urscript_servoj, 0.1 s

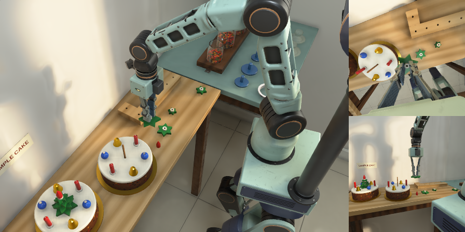R joints -26 13 -27 116 8 52 9, 438 15 162, 0 0 -100, -24 -97 0, 15. Torso joints 390. Camera 130 708 1018, 20 -63 -75, -95 -31 1
servoj([-0.4513, 0.2351, -0.4679, 2.0188, 0.1366, 0.9122, 0.1522])
rq_move(227)
set_torso([0.390])

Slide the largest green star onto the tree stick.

servoj([-0.5348, 0.2612, -0.4478, 1.9315, 0.1408, 0.9732, 0.2665])
rq_move(233)
